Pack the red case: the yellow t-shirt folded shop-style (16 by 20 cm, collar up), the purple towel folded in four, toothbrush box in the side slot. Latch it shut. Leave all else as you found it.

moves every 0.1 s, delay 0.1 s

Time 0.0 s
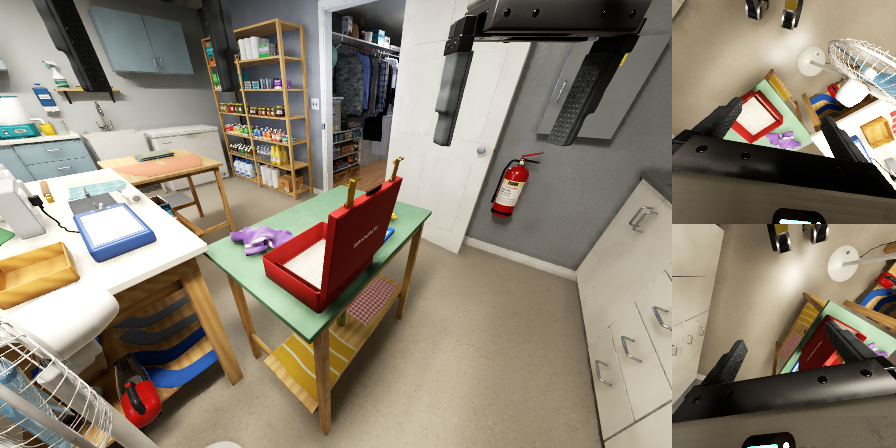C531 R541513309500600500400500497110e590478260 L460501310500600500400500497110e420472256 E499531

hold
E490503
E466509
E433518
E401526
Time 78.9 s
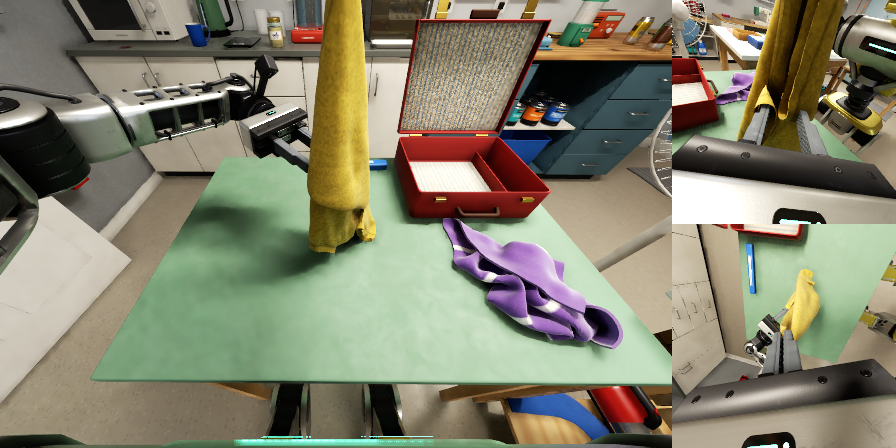C549 R505494327491597524534526409002e560465268 L493553331575521437436500423038e418532302 E500549

L488499510
L488498509
L491497507
L495493504
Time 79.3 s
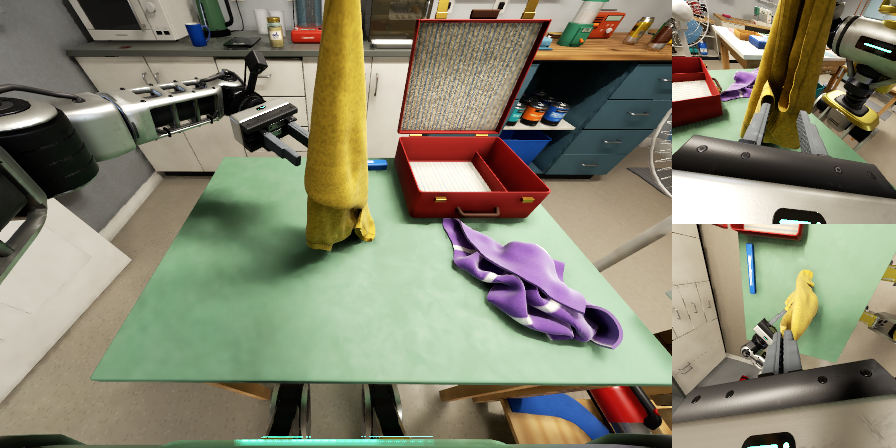C549 R505494327491597524534526409002e560465268 L488553335575521437436500423038e419532303 E500549

L499489501
L502484499
L503481497
L504486496
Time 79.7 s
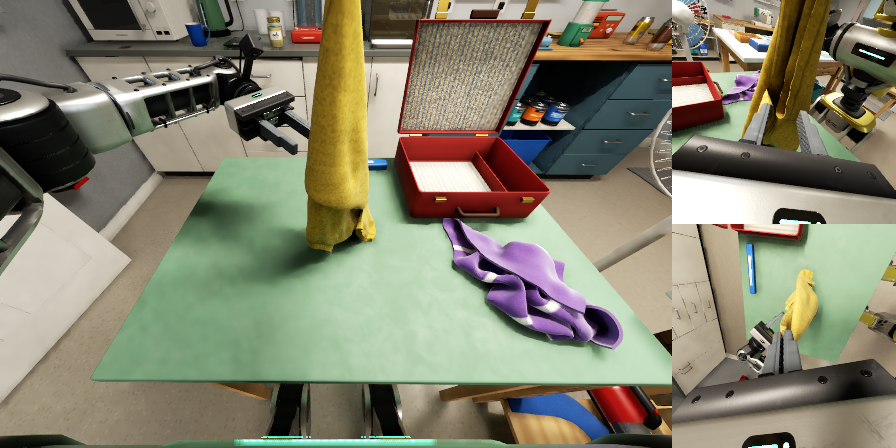C549 R505494327491597524534526409002e560465268 L488546335575521437436500423038e419529303 E500549

L505493496
L508499494
L511501491
L512503490e496497498
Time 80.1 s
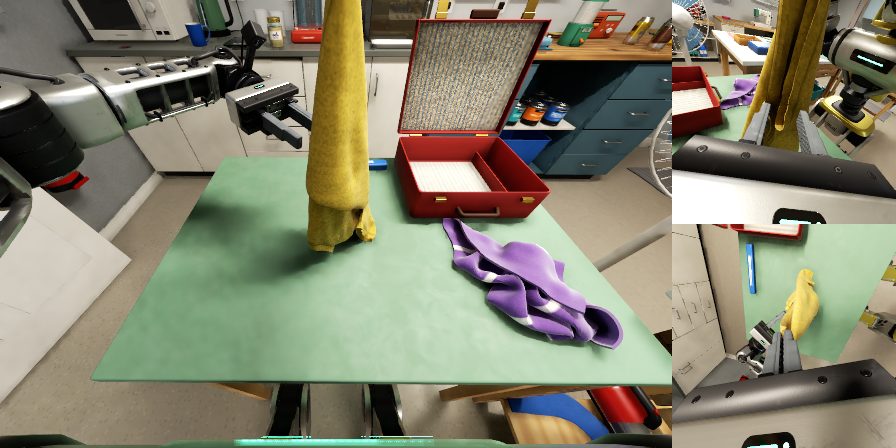C549 R505494327491597524534526409002e560465268 L492544332575521437436500423038e418528302 E500549

L512504490
L510504492
L507504494
L504502497
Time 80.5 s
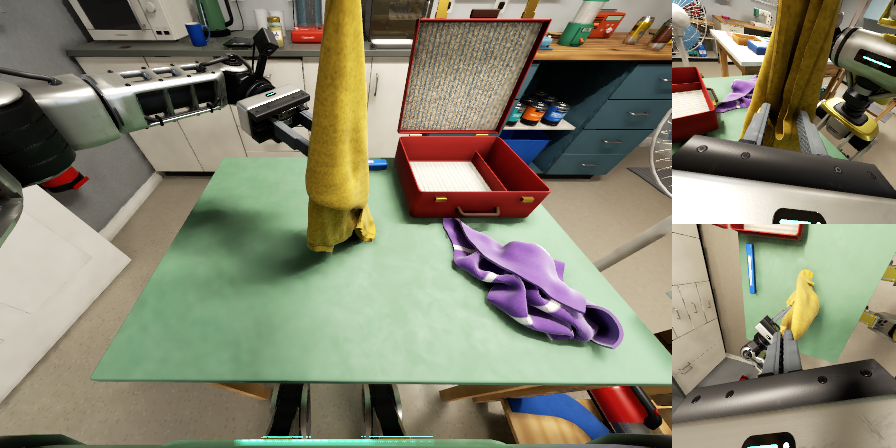C549 R505494327491597524534526409002e560465268 L496546328575521437436500423038e417528302 E500549

hold
L500500500
hold
hold
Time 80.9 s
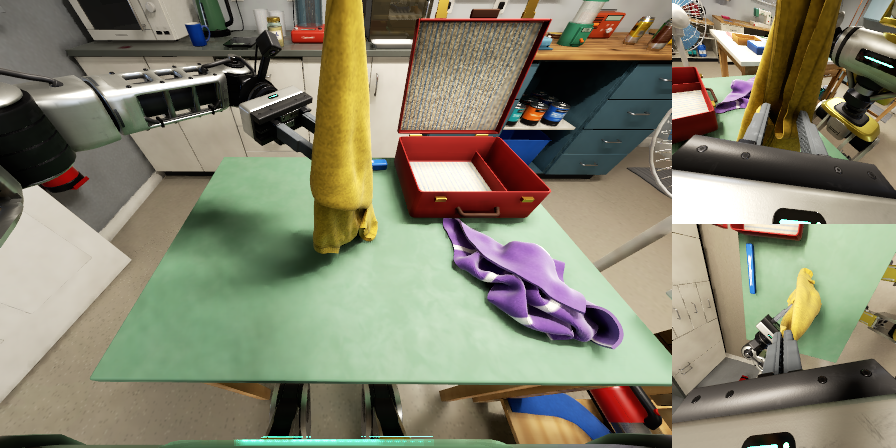C549 R505494327491597524534526409002e560465268 L496546328575521437436500423038e417528302 E500549

hold
hold
hold
hold
L500500500501501500492
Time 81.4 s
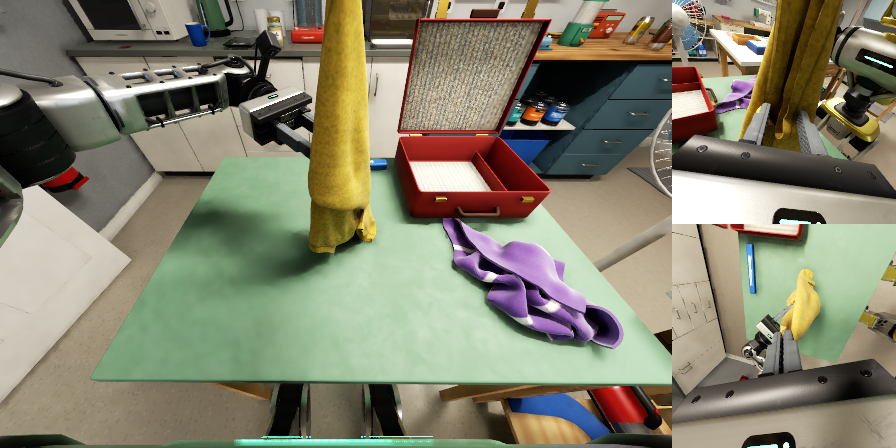C549 R505494327491597524534526409002e560465268 L496546328575521437436500423038e416528302 E500549

hold
L500500499500500500492
hold
L500500500500500500493
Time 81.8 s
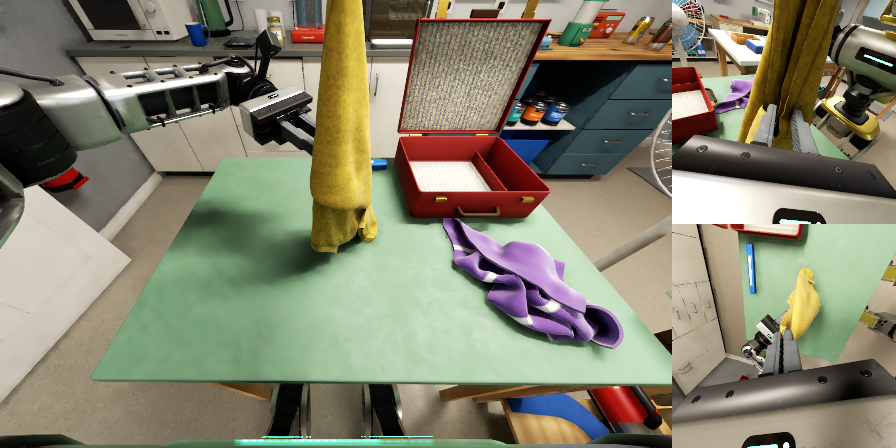C549 R505494327491597524534526409002e560465268 L496546328575521437435500424022e416528302 E500549

hold
hold
hold
hold
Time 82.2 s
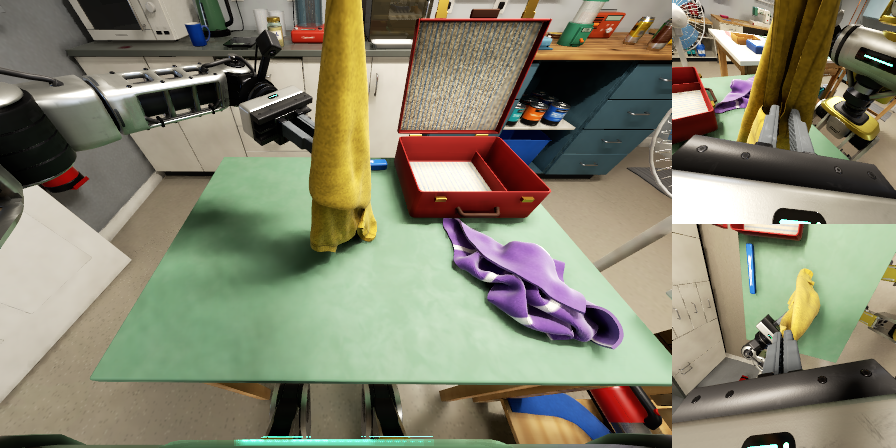C549 R505494327491597524534526409002e560465268 L496546328575521437435500424015e417528302 E500549

hold
L499501500
L499503500
L499504501
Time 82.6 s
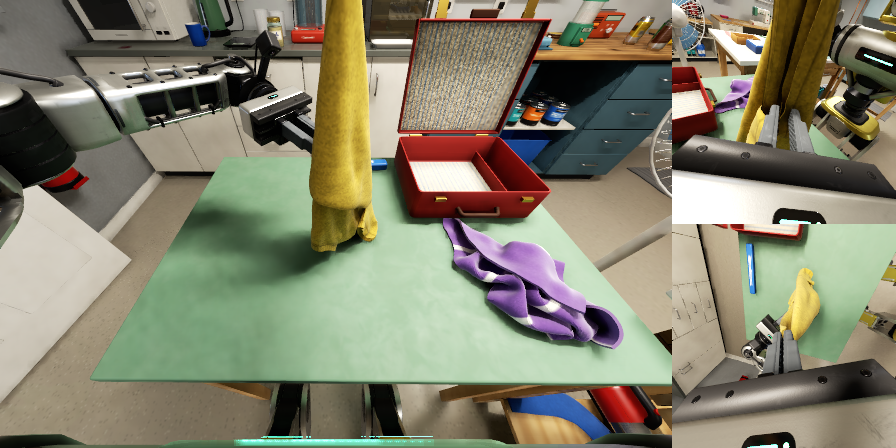C549 R505494327491597524534526409002e560465268 L496547328575521437435500424015e417528302 E500549

L499505501
L499506501
L498506501
L498505501499500499500
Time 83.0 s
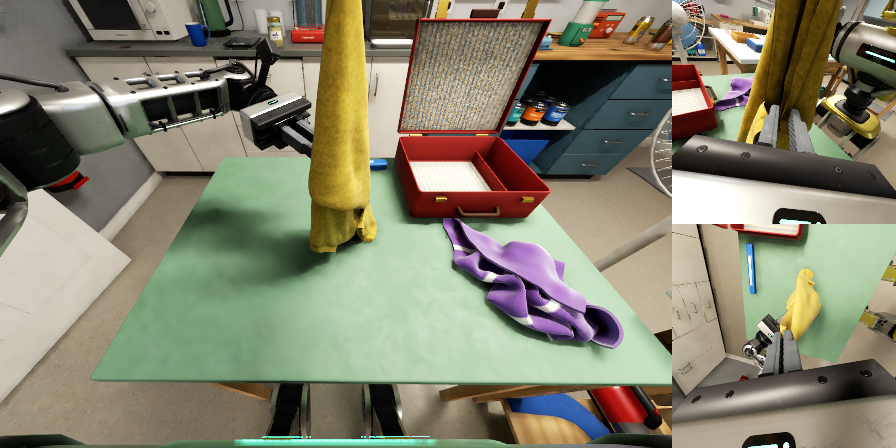C549 R505494327491597524534526409002e560465268 L495549328575521437435500424015e417529302 E500549

L499505501
L500504501500500500500
L499503501
hold
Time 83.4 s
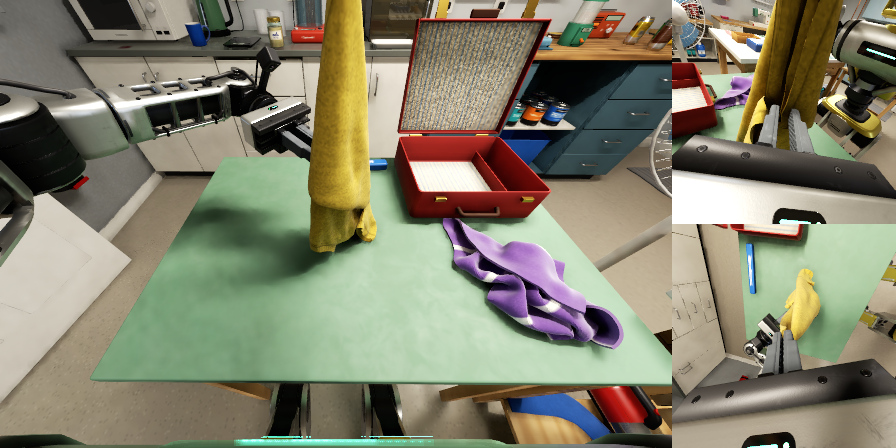C549 R505494327491597524534526409002e560465268 L495551329575520437435500424015e417530302 E500549

hold
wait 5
L500500500500500500494
hold
L500500500500500500494
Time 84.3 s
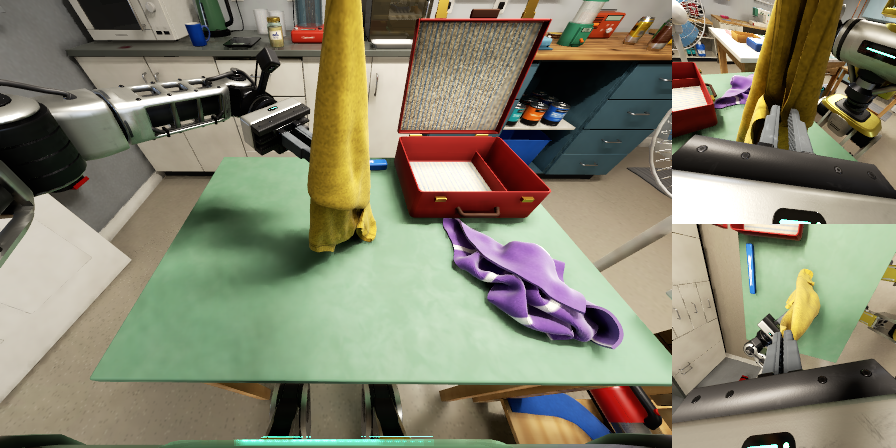C549 R505494327491597524534526409002e560465268 L495551329575520437435500424008e417531302 E500549

L500500500500500500497
L500500500500500500497
hold
hold
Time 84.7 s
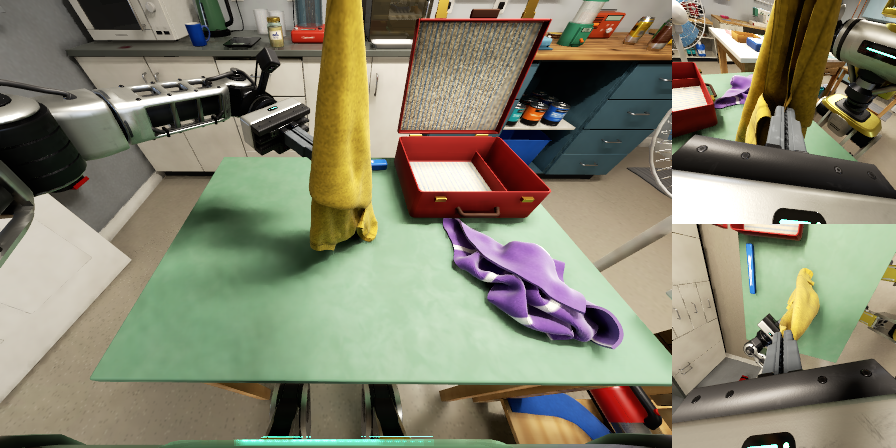C549 R505494327491597524534526409002e560465268 L495551329575520437435500424002e417531302 E500549

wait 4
R500500500500501501500 L495498500501498502500
L490495500502496504500
R500500500500502500500 L484491501504495506500
R501500500500502500500 L479488502505494507500
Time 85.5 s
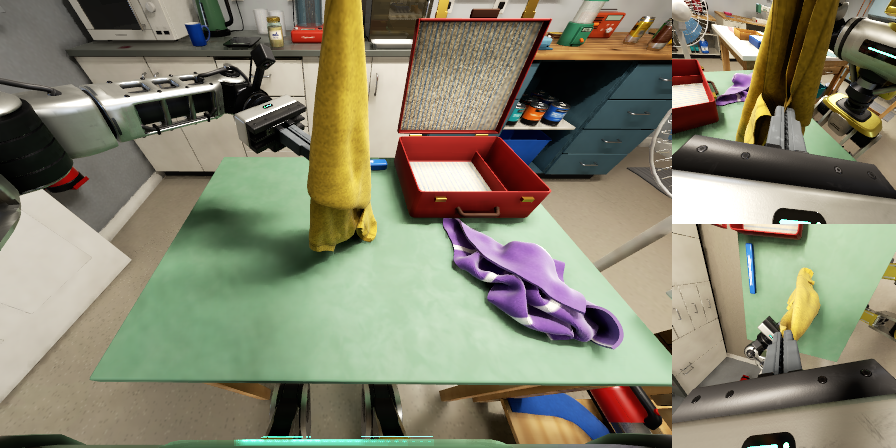C549 R505494327491597524533526409002e561465268 L493550329576524440438499422002e414529301 E500549

R501500500500502500500 L476485502505492508500e475478484
R501501500500503500500 L475484501505491510500
R501501499500503500500 L475483502506491510500
R502501500500503500500 L476482502506491510500
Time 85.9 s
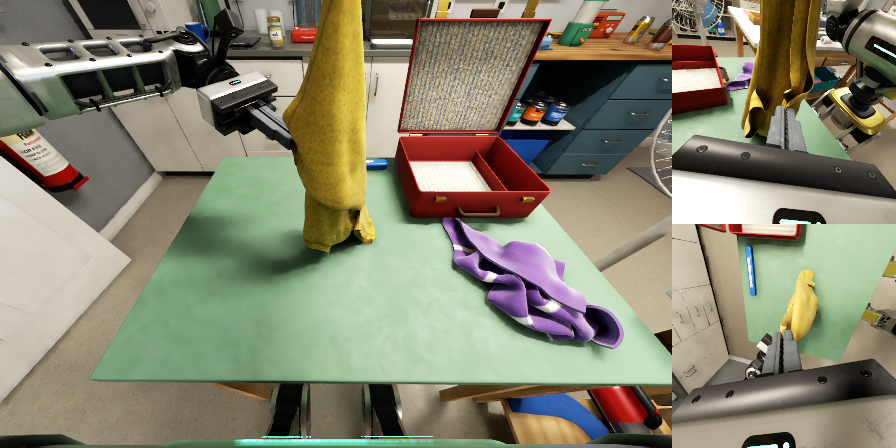C549 R506494327492597525529526408002e561464267 L481543330579540453449499414002e401518292 E500549

R502502500500503500500 L477482502506491510500
R502502500500503501500 L478481502506491511500
R502502500500503501500e506502504 L480480501505491511500
R502503500499504502500e508503506 L481480500504492512500
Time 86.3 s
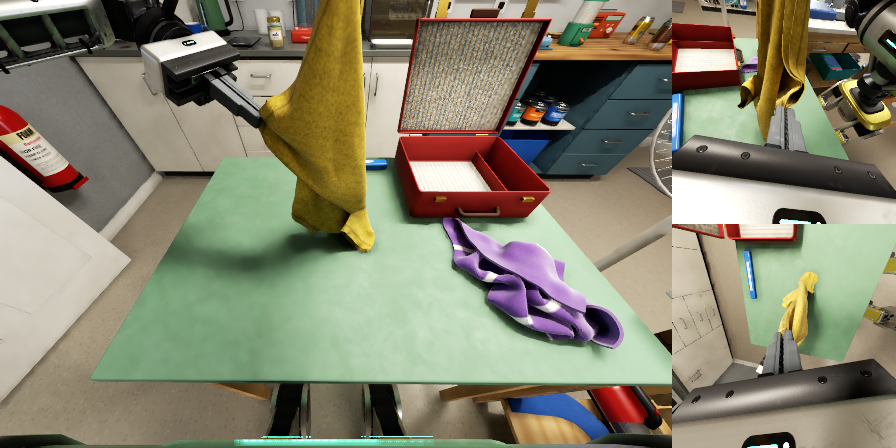C549 R506495327492597525525526407002e562465268 L471534330577556468462500408002e394509284 E500549

R503504500499505503500 L481480500504492512500
R503504500499505503500 L481479499504491512500
R504505500499504503500 L483477498503491513500
R504506500500504503500 L485476498503491513500e501477486
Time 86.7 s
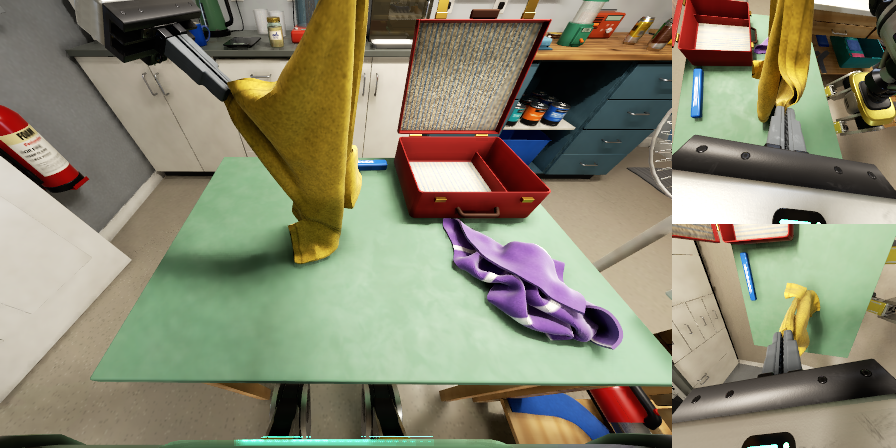C549 R507497327491597524518526405002e564465268 L464527330570569480473500404002e392504279 E500549

R504505500499505504500 L487476498503491513500
R503504499499506504500 L489476497503492513500
R502505500498506504500 L491475497502492513500
R503505500497506504500 L492474496501492514500
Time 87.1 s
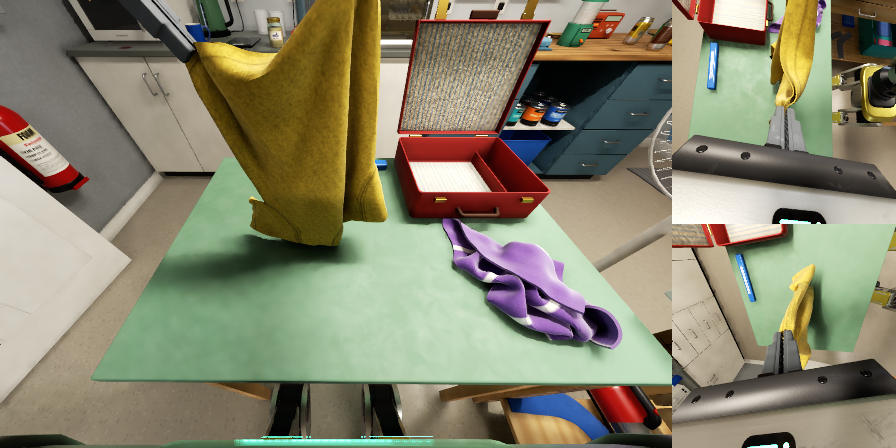C549 R509499327487596524508525404002e569466267 L457515329554584493488500401002e395492273 E500549

R503504500497506504500 L494475495501493513500
R502504500498506503500 L495477496501494511500
R501503500498505503500 L496481497501496509500
R501502500498503502500 L498487498500497507500
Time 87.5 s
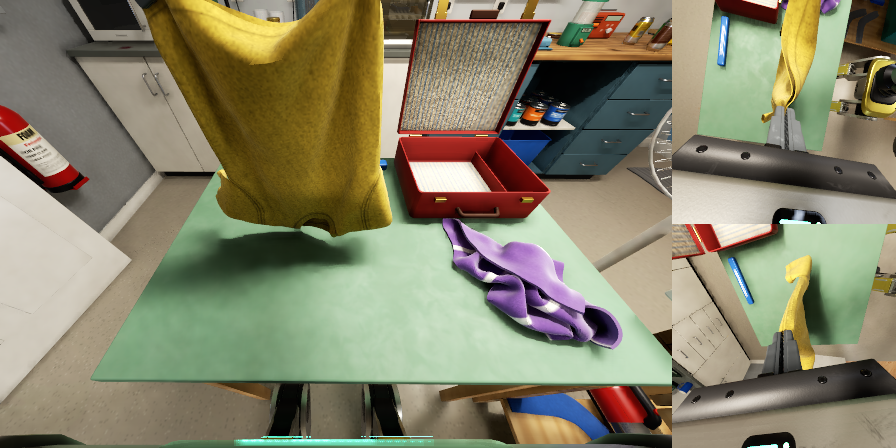C549 R510501327484596521498522402002e571466268 L454504327538592499498500400002e401484272 E500549

R501501501499502501500 L499494499
R500500501 L499498500
hold
hold
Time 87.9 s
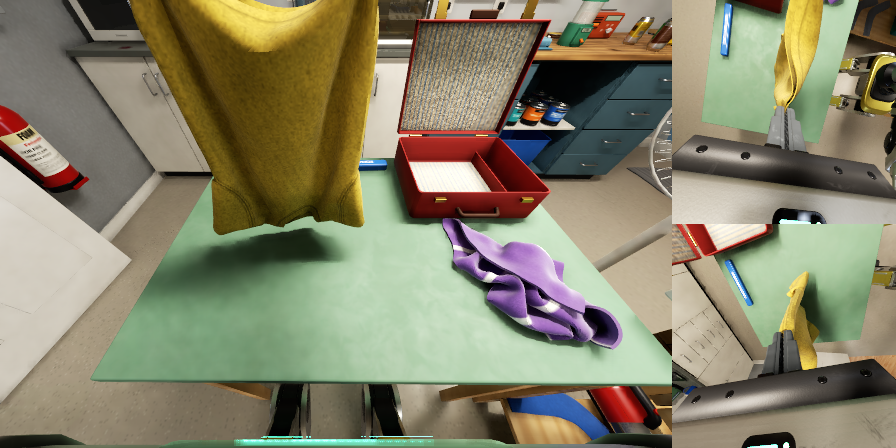C549 R510502327483596521496520402002e571466268 L454502327534594500500500400002e402483272 E500549

hold
hold
hold
hold
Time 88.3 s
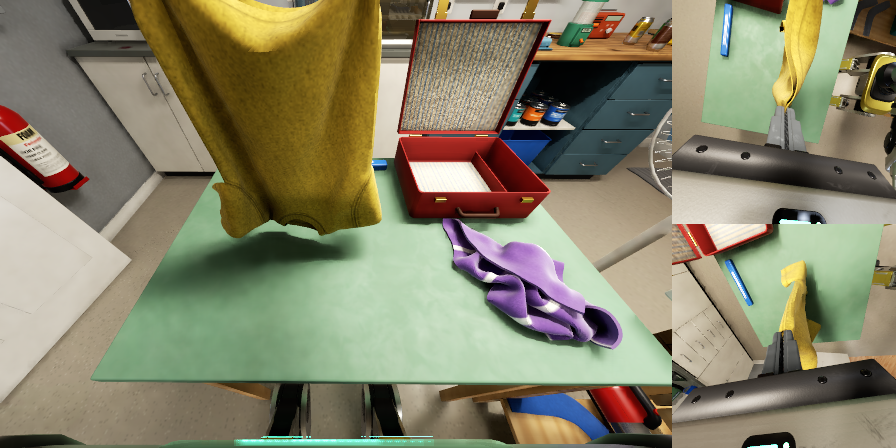C549 R510502327483596521496520402002e571466268 L454501327534594500500500400002e402483272 E500549

hold
hold
hold
hold
